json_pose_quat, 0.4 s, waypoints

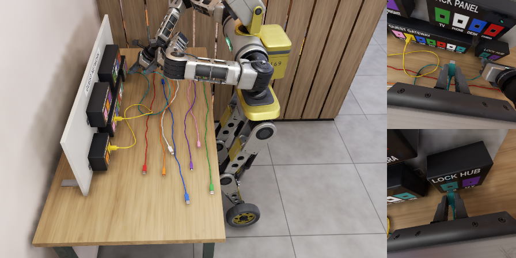R 542 -268 58, 70 -6 -71, -9 -100 0, 16. L 452 -99 172, 70 -7 -71, -10 -100 0, 16. Base. Camera 403 1137 1039, -9 -69 -72, -99 13 0
{"right": {"position": [0.542, -0.268, 0.058], "rotation": [0.016, 0.924, -0.044, 0.380], "gripper": 0.016}, "left": {"position": [0.452, -0.099, 0.172], "rotation": [0.020, 0.923, -0.045, 0.381], "gripper": 0.016}, "base": [0.000, 0.000, 0.000]}

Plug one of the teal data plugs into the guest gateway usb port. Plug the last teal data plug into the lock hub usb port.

{"right": {"position": [0.555, -0.270, 0.059], "rotation": [0.015, 0.923, -0.043, 0.383], "gripper": 0.000}, "left": {"gripper": 0.000}}
